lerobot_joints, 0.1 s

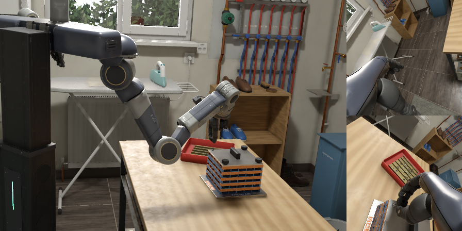R joints 59 37 -26 90 51 -102 -50, 460 -386 178, 0 0 -100, 82 57 0, 19, tips 15 30 124, 24 63 125, 6 64 125, -10 42 56, -22 42 51. L joints -94 -66 144 125 79 -113 18, 336 358 363, 0 0 -100, -100 0 0, 96, tips 15 12 123, 21 -106 124, 4 -106 125, -13 -107 122, -28 -104 102. Torso joints 658. Base. Camera -1060 -1127 746, 82 50 -28, 54 -84 6
{"right_j1.pos": 59.3, "right_j2.pos": 36.8, "right_j3.pos": -26.2, "right_j4.pos": 90.3, "right_j5.pos": 51.5, "right_j6.pos": -101.6, "right_j7.pos": -49.6, "right_grip.pos": 20, "right_thumb_x.pos": 14.9, "right_thumb_y.pos": 29.5, "right_thumb_z.pos": 124.0, "right_index_x.pos": 23.6, "right_index_y.pos": 63.3, "right_index_z.pos": 125.5, "right_middle_x.pos": 6.4, "right_middle_y.pos": 63.9, "right_middle_z.pos": 124.8, "right_ring_x.pos": -9.9, "right_ring_y.pos": 42.2, "right_ring_z.pos": 56.0, "right_little_x.pos": -21.7, "right_little_y.pos": 41.8, "right_little_z.pos": 50.6, "left_j1.pos": -94.4, "left_j2.pos": -66.1, "left_j3.pos": 143.7, "left_j4.pos": 124.7, "left_j5.pos": 79.0, "left_j6.pos": -112.8, "left_j7.pos": 18.4, "left_grip.pos": 100, "left_thumb_x.pos": 15.0, "left_thumb_y.pos": 12.0, "left_thumb_z.pos": 123.1, "left_index_x.pos": 21.1, "left_index_y.pos": -105.7, "left_index_z.pos": 124.2, "left_middle_x.pos": 4.0, "left_middle_y.pos": -106.2, "left_middle_z.pos": 125.3, "left_ring_x.pos": -12.5, "left_ring_y.pos": -106.9, "left_ring_z.pos": 121.5, "left_little_x.pos": -28.1, "left_little_y.pos": -104.4, "left_little_z.pos": 102.2, "t1.pos": 657.8, "forward.pos": 0.0, "left.pos": 0.0, "turn_left.pos": 0.0}

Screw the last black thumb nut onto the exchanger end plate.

{"right_j1.pos": 59.5, "right_j2.pos": 36.4, "right_j3.pos": -26.3, "right_j4.pos": 90.2, "right_j5.pos": 51.2, "right_j6.pos": -101.3, "right_j7.pos": -50.0, "right_grip.pos": 5, "right_thumb_x.pos": 16.2, "right_thumb_y.pos": 39.8, "right_thumb_z.pos": 121.1, "right_index_x.pos": 22.6, "right_index_y.pos": 57.2, "right_index_z.pos": 123.7, "right_middle_x.pos": 6.3, "right_middle_y.pos": 59.0, "right_middle_z.pos": 123.0, "right_ring_x.pos": -10.4, "right_ring_y.pos": 41.8, "right_ring_z.pos": 56.6, "right_little_x.pos": -21.0, "right_little_y.pos": 41.0, "right_little_z.pos": 51.2, "left_j1.pos": -94.4, "left_j2.pos": -66.1, "left_j3.pos": 143.7, "left_j4.pos": 124.7, "left_j5.pos": 79.1, "left_j6.pos": -112.8, "left_j7.pos": 18.4, "left_grip.pos": 100, "left_thumb_x.pos": 15.0, "left_thumb_y.pos": 12.0, "left_thumb_z.pos": 123.1, "left_index_x.pos": 21.1, "left_index_y.pos": -105.7, "left_index_z.pos": 124.2, "left_middle_x.pos": 4.0, "left_middle_y.pos": -106.2, "left_middle_z.pos": 125.3, "left_ring_x.pos": -12.5, "left_ring_y.pos": -106.9, "left_ring_z.pos": 121.5, "left_little_x.pos": -28.1, "left_little_y.pos": -104.4, "left_little_z.pos": 102.2, "t1.pos": 657.8, "forward.pos": 0.2, "left.pos": -0.1, "turn_left.pos": 0.0}
